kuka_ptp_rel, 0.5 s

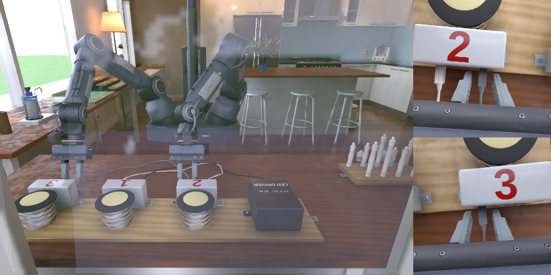R joints 27 44 12 84 -39 29 7, 602 -369 62, 39 0 -92, -1 -100 -1, 32. L joints -19 60 5 80 -55 37 60, 606 3 61, 39 0 -92, -1 -100 -1, 32. Torso joints 518. Base. Camera 1311 65 482, -94 0 -35, 0 100 -1

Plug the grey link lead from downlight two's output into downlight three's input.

R: PTP_REL {A1 0.26, A2 -3.25, A3 1.27, A4 1.08, A5 1.33, A6 2.39, A7 -0.95}
R: GRIP(34.9)
L: PTP_REL {A1 -0.49, A2 -3.21, A3 0.90, A4 1.46, A5 1.20, A6 1.84, A7 -0.89}
L: GRIP(31.9)
